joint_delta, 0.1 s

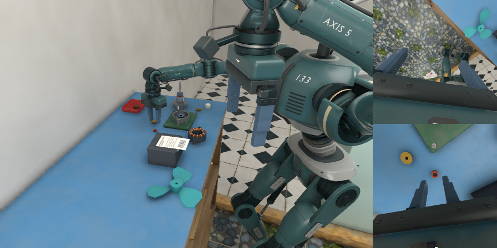R joints 73 43 -69 73 -105 95 -17, 557 -308 63, 0 0 -100, -69 72 0, 32. L joints 146 48 -120 72 119 -114 21, 442 370 415, 1 0 -100, 0 -100 0, 110. Torso joints 380. Base. Camera 619 747 635, -17 -85 -49, -98 19 1

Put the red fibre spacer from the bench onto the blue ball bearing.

R481500496500490474514500 B500500500
